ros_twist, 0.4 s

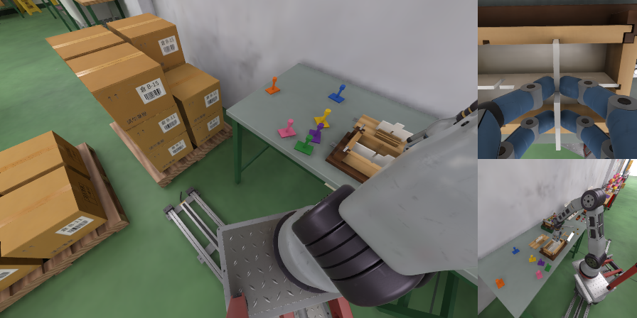R 448 -411 109, 0 0 -100, -83 -56 0, 0, tips 19 -8 146, 18 8 146, -18 8 146, -18 -8 146. Base. Camera 292 175 519, 54 -12 -83, -21 -98 0

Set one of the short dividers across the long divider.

twist: {linear: {x: 0.000, y: 0.000, z: -0.086}, angular: {x: 0.00, y: 0.00, z: 0.00}}
gripper: {position: 0.000}
thumb: {thumb_x: 0.000, thumb_y: 0.000, thumb_z: 0.000}
index: {index_x: 0.000, index_y: 0.000, index_z: 0.000}
middle: {middle_x: 0.000, middle_y: 0.000, middle_z: 0.000}
ring: {ring_x: 0.000, ring_y: 0.000, ring_z: 0.000}
cmd_vel: {linear: {x: 0.000, y: 0.000}, angular: {z: 0.000}}
